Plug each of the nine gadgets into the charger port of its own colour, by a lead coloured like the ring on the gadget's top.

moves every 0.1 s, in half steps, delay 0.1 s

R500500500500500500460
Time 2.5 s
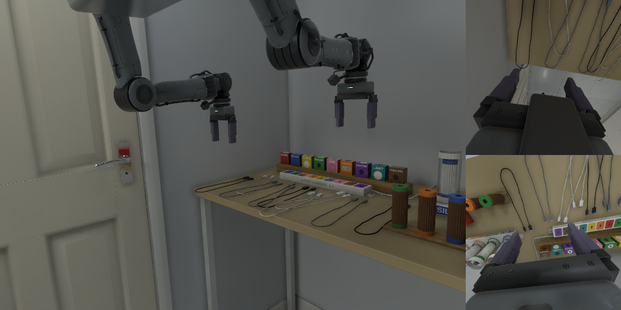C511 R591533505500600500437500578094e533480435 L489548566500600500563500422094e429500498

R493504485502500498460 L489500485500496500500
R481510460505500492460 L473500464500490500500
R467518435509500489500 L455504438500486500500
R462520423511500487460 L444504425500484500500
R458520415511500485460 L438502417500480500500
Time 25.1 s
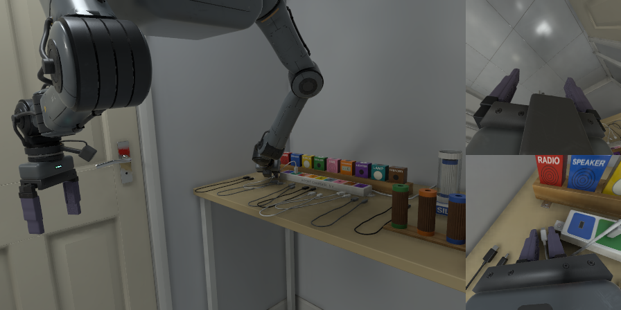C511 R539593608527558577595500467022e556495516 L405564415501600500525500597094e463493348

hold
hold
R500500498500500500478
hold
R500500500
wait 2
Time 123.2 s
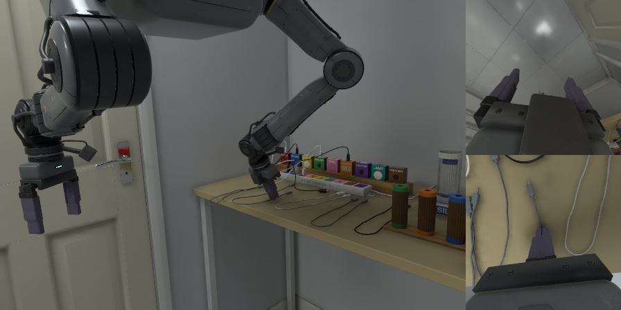C511 R531594530533590527564500423000e571491474 L405564415501600500525500597094e463493348

Re500502500
hold
hold
hold
hold
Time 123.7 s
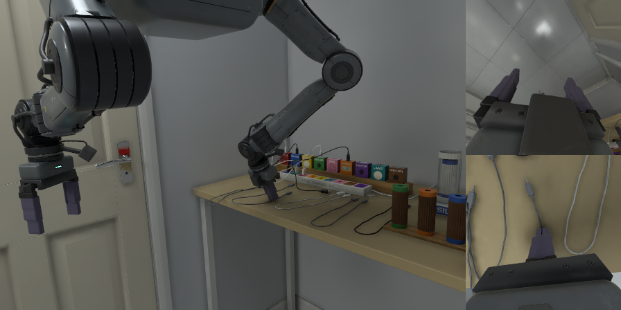C511 R530595530533591527563500422000e571492475 L405564415501600500525500597094e463493348

hold
hold
hold
hold
hold
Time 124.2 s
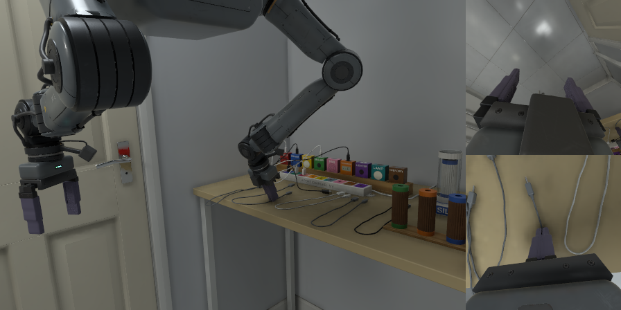C511 R530595530533591527563500423000e571491475 L405564415501600500525500597094e463493348

hold
hold
hold
R500500500500500500527
hold
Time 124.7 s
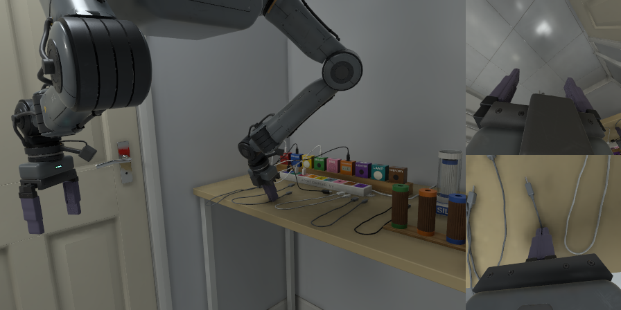C511 R530595530533591527563500423000e571491475 L405564415501600500525500597094e463493348

hold
hold
hold
hold
R500496500
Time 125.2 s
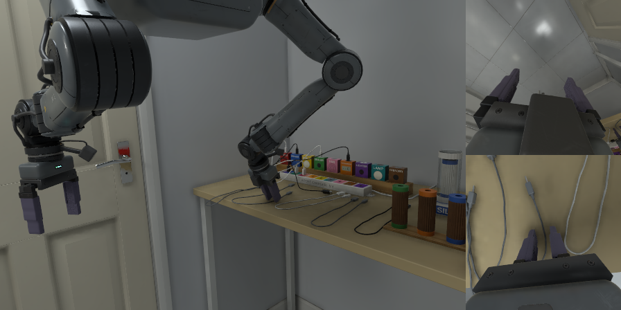C511 R530595530533591527563500423028e571491475 L405564415501600500525500597094e463493348

R496474498
R494446494
R504416496
R522396506
R552404522507504492500
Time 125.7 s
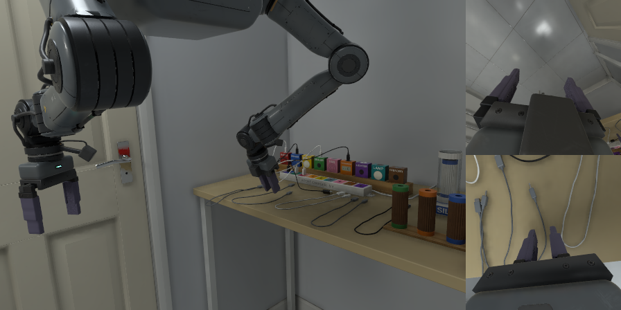C511 R530583529533591527563500423028e577486476 L405564415501600500525500597094e463493348

R577426536513508483500
R591456547518520477500
R593482547520532475500
R581502538516542477500
R566512531510552481500
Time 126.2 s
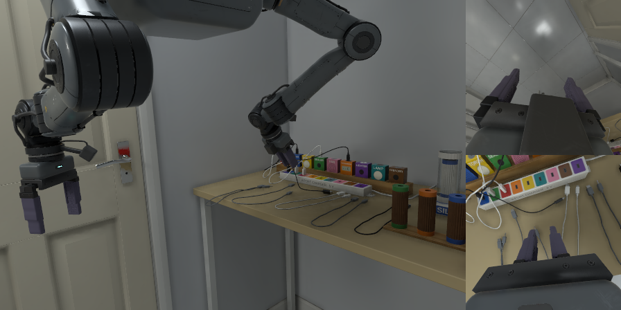C511 R550567538550581531552502414028e586472489 L405564415501600500525500597094e463493348

R550518524505556484500
R539522519503558488500
R533524517499558488500
R527528512497558488500
R523530512497556488500
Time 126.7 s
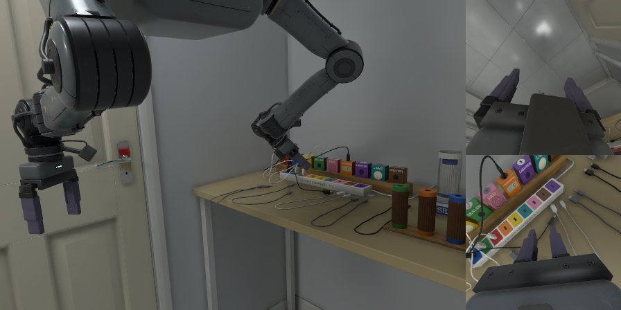C511 R564572545570571503502501400028e575487488 L405564415500600500525500597094e463493348

R519534510495556488500
R517540507495556488500
R516544505495552490500
R512546501497538492500
R508542499498520496500
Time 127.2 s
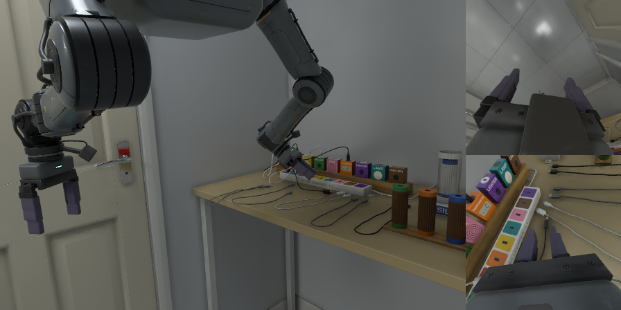C511 R569582547568562462451500413028e555502497 L405564415500600500525500597094e463493348

R506528496498508498500
hold
hold
hold
R517504487502502500500
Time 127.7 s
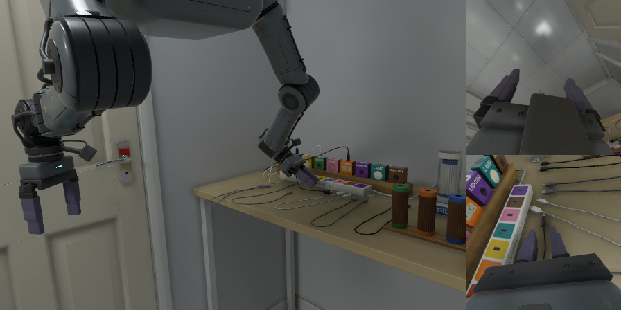C511 R570588547566560454443500418028e548506501 L405564415501600500525500597094e463493348

R536508475502504500500
R540514471500504500500
R530518478500504500500
R517520487
R509518493e484506505
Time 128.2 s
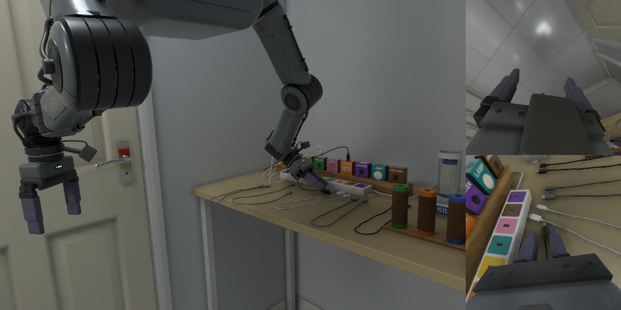C511 R577591542564560452440500420028e549506497 L405564415501600500525500597094e463493348

R504510496
hold
hold
hold
hold
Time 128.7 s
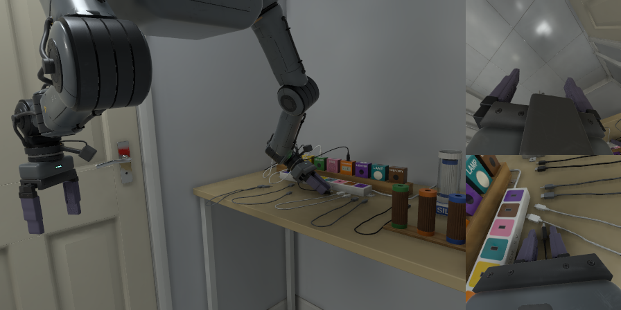C511 R579593541564560452440501420028e547507498 L405564415501600500525500597094e463493348

R500500500500500502473
hold
R500500500
hold
hold
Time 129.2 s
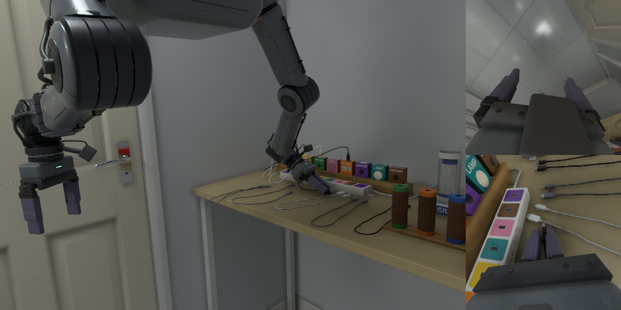C511 R579593541563561452440500420009e547507498 L405564415501600500525500597094e463493348

hold
R498486502502500500500
R492464503508500505500
R489454507519500515500
R491460509532498527500
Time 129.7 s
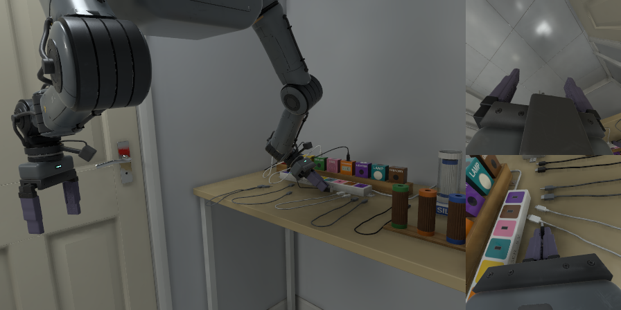C511 R578590541563563454440501420008e550506495 L405564415501600500525500597094e463493348

R493470514539502535500
R495476516541506539500
R498478520539512539500
R500482520537518539500
R500488522533526535500
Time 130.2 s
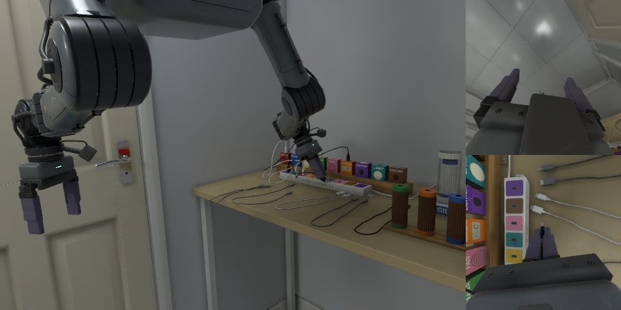C511 R576581545535591479435508425008e542510474 L405564415501600500525500597094e463493348

R498492522530534532500
R498492524528540528500
R496494524524546522500
R496496524523550518500
R498496524521552512500
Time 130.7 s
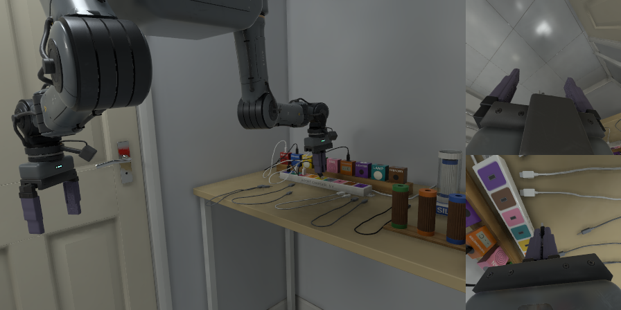C511 R575579551504600501412504452008e515516485 L405564415500600500525500597094e463493348

R496496526521552508500
R498498524520554504500
R498498524520554500500e439480564
R498498524520554496500
R496498524521554494500
